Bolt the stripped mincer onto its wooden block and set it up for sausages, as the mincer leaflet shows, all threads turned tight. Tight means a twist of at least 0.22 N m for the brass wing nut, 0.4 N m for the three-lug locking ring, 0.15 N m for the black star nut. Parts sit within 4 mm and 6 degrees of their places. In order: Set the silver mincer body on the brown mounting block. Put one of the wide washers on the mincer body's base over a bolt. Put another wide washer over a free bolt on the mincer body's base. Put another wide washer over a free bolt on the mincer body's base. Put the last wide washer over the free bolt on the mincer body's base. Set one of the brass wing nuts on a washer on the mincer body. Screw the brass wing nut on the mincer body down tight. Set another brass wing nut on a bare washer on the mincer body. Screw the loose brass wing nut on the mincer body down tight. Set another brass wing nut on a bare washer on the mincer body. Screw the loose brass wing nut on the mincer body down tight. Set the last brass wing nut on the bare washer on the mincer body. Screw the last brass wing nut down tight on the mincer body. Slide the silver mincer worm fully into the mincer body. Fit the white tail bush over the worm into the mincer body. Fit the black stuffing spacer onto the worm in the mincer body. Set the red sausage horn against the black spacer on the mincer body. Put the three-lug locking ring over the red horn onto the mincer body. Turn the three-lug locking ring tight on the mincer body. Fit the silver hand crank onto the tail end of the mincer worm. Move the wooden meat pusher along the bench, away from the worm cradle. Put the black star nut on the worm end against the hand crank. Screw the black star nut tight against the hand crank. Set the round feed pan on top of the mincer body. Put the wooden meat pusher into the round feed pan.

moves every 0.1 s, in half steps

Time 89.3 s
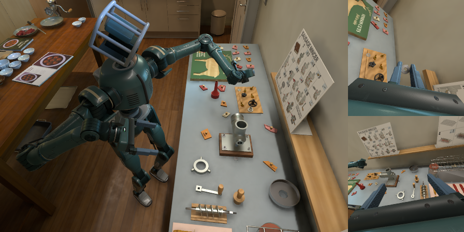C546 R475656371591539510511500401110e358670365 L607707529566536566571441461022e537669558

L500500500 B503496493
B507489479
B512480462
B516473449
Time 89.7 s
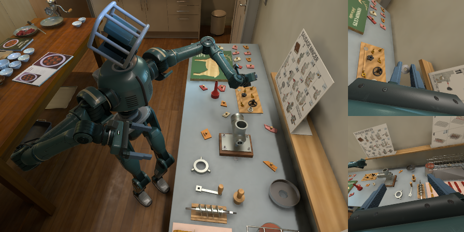C546 R468656364592539505506500400110e351670364 L609708515570537562569441457022e541669547

B519470444
B518471445
B515476454
B510483468
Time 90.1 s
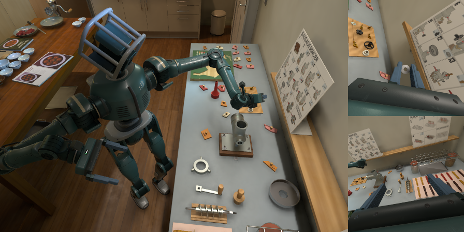C546 R447656344592539491490500401110e331670363 L609707470578536550561441447022e547669514

B505492484
B505495488
B511490476
B519482458
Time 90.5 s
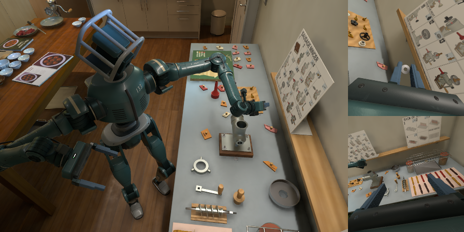C546 R439655339591539485484500401110e325670363 L609708456581537545558441444022e549669502

B525476444
B526474441
B524475445
B518481459
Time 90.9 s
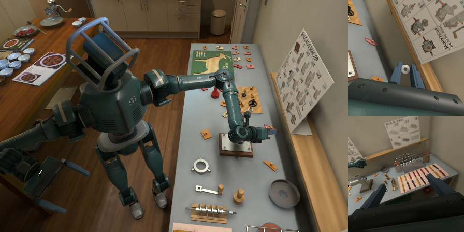C546 R416656322587539471468500405110e307670366 L602707409588536532548441435022e551669465

B510490477
B506496488
B511495480
B521489462
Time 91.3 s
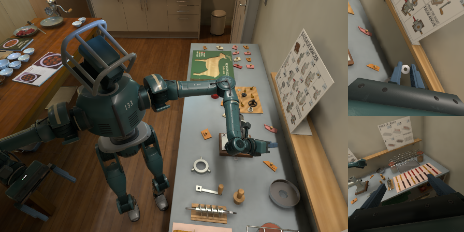C546 R407655318585539465462500407110e301670367 L599707394589537526544441432022e551669451

B529483447
B533480441
B531481443
B525485454
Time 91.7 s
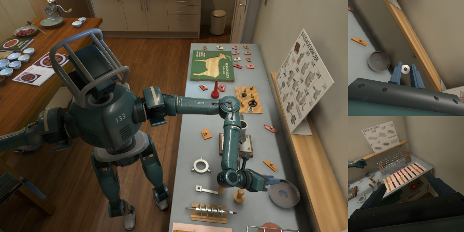C546 R384656305578539452448500415110e289670372 L586707348593536511532441426022e548669414

B516491472
hold
hold
hold
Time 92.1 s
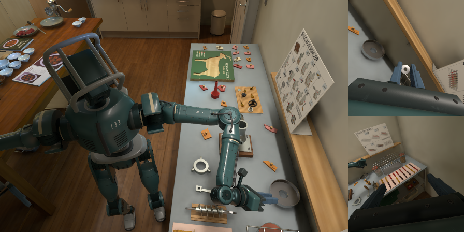C546 R377656302576539448444500417110e285670374 L581707335593536507528441424022e546669403

hold
hold
hold
hold
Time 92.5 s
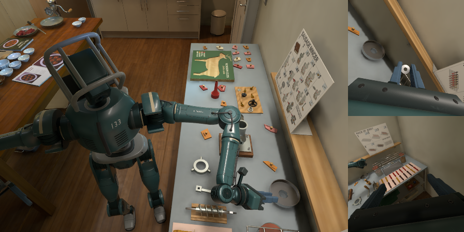C546 R377656302576539448444500417110e285670374 L581707336593536507528441424022e547669403

L503512521499492504500
L508524544501482510500
L514540571500472516500
L517552589499464520500
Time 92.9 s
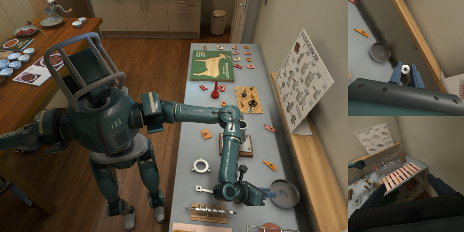C546 R377656302576539448444500417110e285670374 L582712344589542517541443428022e547671407

L517560604500458524500
L515560603500456524500
L515560605500456524500
L513560605500456524500
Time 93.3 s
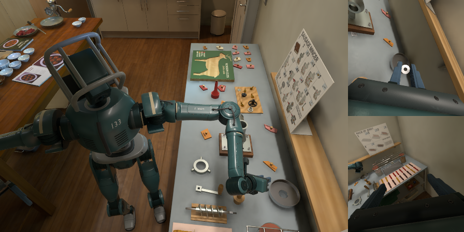C546 R377656302576539448444500417110e285670374 L586725366571556542570453446022e548674415

L513560605500456526500
L513558601500458526500
L513558601498456524500
L512558599498456524500
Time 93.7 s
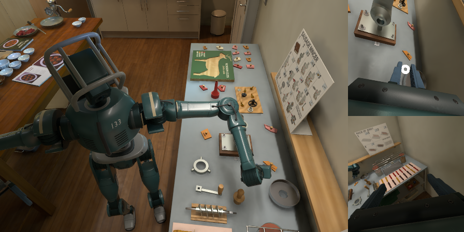C546 R377656302576539448444500417110e285670374 L589737388542567561591468472022e548675423

L510556598500458524500
L510556598500458524500
L510556597498458524500
L510554595498458524500
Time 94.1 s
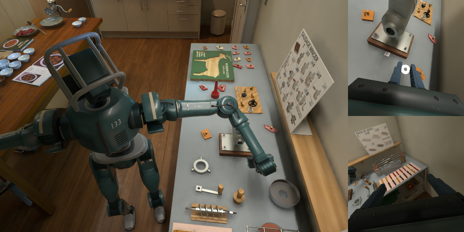C546 R377656302576539448444500417110e285670374 L591750410508571569599485503022e548677427

L510548584499462520500
L508542572499468518500
L507534550500478512500e502518462
L506526529499486506500
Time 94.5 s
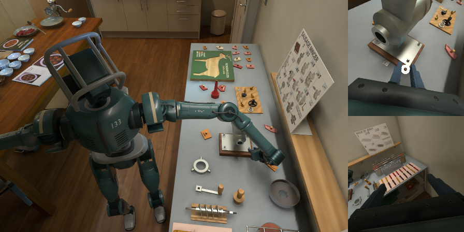C546 R377656302576539448444500417110e285670374 L592759425482571568596499527022e548680421

L504514511
L499506504500498502500
hold
hold
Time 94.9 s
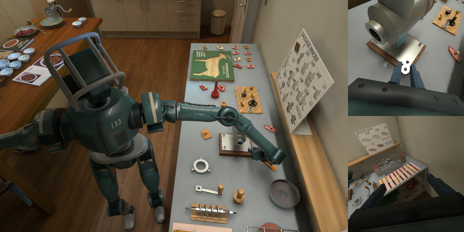C546 R377656302576539448444500417110e285670374 L593761426479571567595500530022e548682419

hold
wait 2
L500500502
L499500504
hold
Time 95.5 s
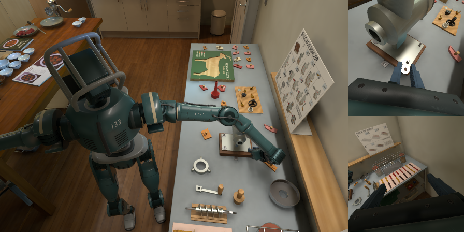C546 R377656302576539448444500417110e285670374 L593761427479571567596500530022e548682419

hold
hold
L498502512
L498504528
L498504538
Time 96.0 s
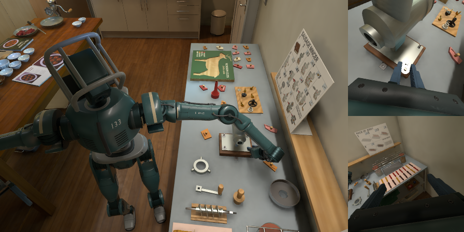C546 R377656302576539448444500417110e285670374 L593762431479571568596500530022e548681421

L496506538
L496512526
L500516514
L501516504
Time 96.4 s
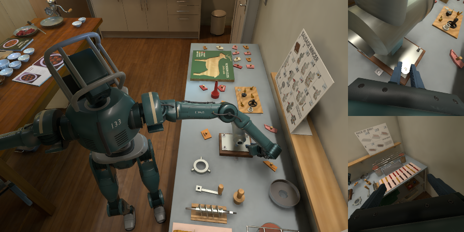C546 R377656302576539448444500417110e285670374 L592764436479571567595500530022e548681424

L500514500
L500508500
hold
hold
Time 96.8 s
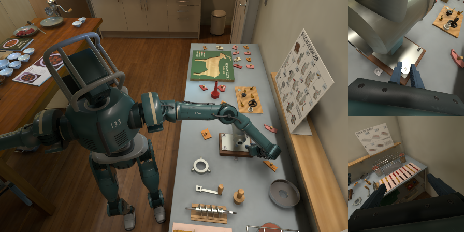C546 R377656302576539448444500417110e285670374 L592765436479571568595500530022e548682422

L500498500
L500494500
L500494498
hold
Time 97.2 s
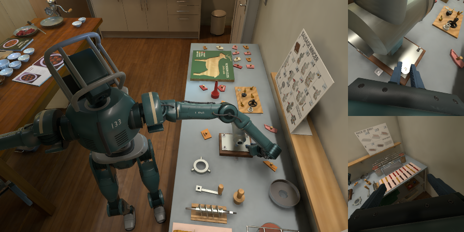C546 R377656302576539448444500417110e285670374 L592764435479571567595500530022e548681423

L501502496
L500506498
L500508500
hold
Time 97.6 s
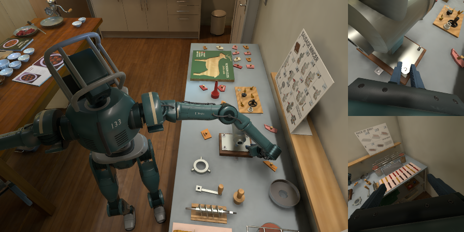C546 R377656302576539448444500417110e285670374 L592765435479571567595500530022e548682422

L500504500
hold
hold
hold
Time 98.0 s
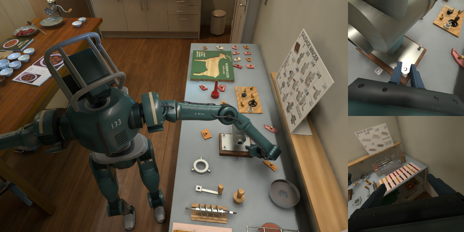C546 R377656302576539448444500417110e285670374 L592766435479571567596500530022e548682422

L500510500
L500518500500500498511
L500516500
L502506500500500500500
